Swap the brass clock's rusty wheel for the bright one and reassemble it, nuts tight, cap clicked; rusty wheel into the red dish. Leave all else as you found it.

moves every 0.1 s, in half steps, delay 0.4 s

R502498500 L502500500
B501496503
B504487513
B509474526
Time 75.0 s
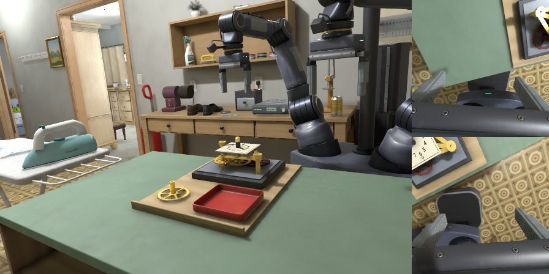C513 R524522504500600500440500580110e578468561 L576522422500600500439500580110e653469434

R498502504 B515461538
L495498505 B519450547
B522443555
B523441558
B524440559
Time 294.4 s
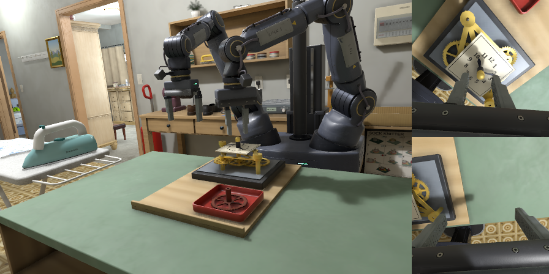C513 R479539483500600500417500556110e508457552 L519546452500600500401500485036e592463468

L578446523500540500540
L583464526500540500527
L578480523500540500500
L562504520500540500500
L539522513500538500500
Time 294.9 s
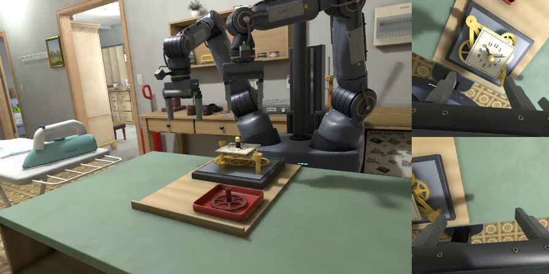C513 R479539483500600500417500556110e508457552 L527529454500600500401500517083e604458469

L519520506500524498500
hold
L502500502
hold
hold
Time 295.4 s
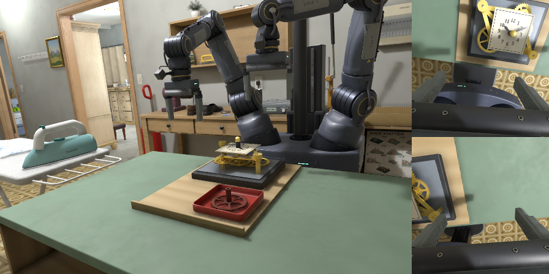C513 R479539483500600500417500556110e508457551 L543525459499600500412499547110e621455472

hold
hold
hold
hold
hold
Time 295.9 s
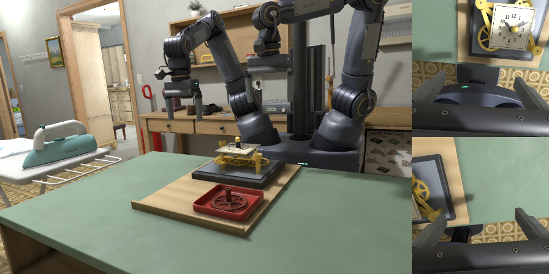C513 R479539483500600500417500556110e508457551 L544527459500600500415500553110e621455471

hold
hold
hold
hold
hold
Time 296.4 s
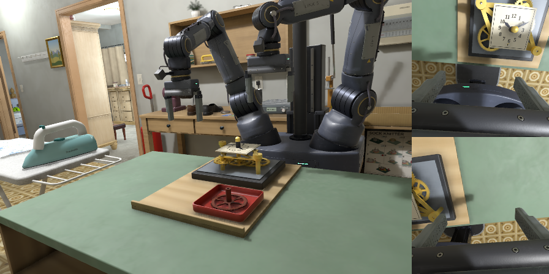C513 R479539483500600500417500556110e508457552 L544527459500600500415500553110e621455471

done
